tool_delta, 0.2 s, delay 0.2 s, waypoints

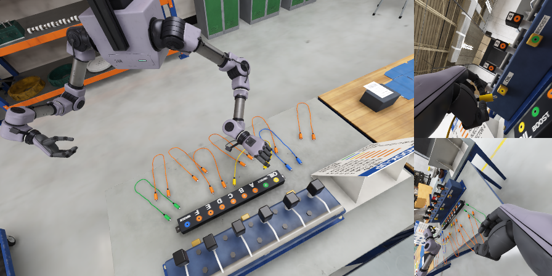R -676 620 500, 93 18 31, 10 70 -70, 24, tips 15 27 125, 22 66 126, 5 66 125, -13 67 122, -32 68 110. L 158 748 410, 68 59 -44, -16 70 70, 1, tips 14 -34 107, 22 -56 109, 5 -45 62, -12 -43 55, -28 -40 51. Base. Camera 893, -11 79 60, 99 13 0

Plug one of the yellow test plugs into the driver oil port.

R500500500500500500501t500500500i500500500m500500500r500500500l500500500 L493488525525478567499t506483491i499515490m500500500r500500500l501501502 B500500500
